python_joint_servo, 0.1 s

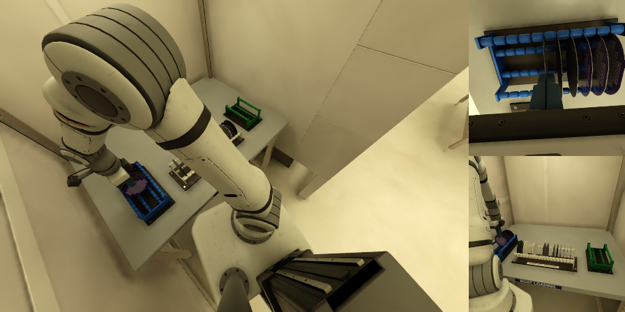R joints -48 23 113 0 45 -62, 378 354 128, 0 0 -100, 94 33 0, 0. Torso joints 484. Camera -14 118 682, 48 -25 -84, -46 -89 0
arm.servo_j([-0.836, 0.397, 1.967, 0.008, 0.777, -1.080])
arm.gripper.move(0.000)
torso.move(0.484)

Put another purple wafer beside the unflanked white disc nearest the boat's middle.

arm.servo_j([-0.836, 0.325, 1.920, 0.007, 0.896, -1.079])
